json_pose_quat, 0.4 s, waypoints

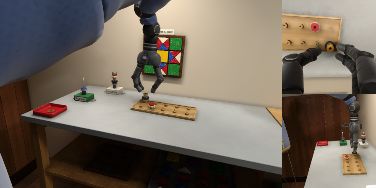R 788 65 84, -2 3 -100, -33 94 3, 38, tips 0 -31 177, 15 29 178, -15 30 178. Camera 105 -457 331, 74 60 -31, 64 -77 3
{"arm": {"position": [0.788, 0.065, 0.084], "rotation": [0.008, 0.168, -0.986, -0.016], "gripper": 0.038, "thumb": [0.000, -0.031, 0.177], "index": [0.015, 0.029, 0.178], "middle": [-0.015, 0.030, 0.178]}}

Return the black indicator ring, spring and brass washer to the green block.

{"arm": {"position": [0.786, 0.067, 0.043], "rotation": [0.007, 0.168, -0.986, -0.015], "index": [0.015, 0.030, 0.178], "middle": [-0.015, 0.031, 0.178]}}
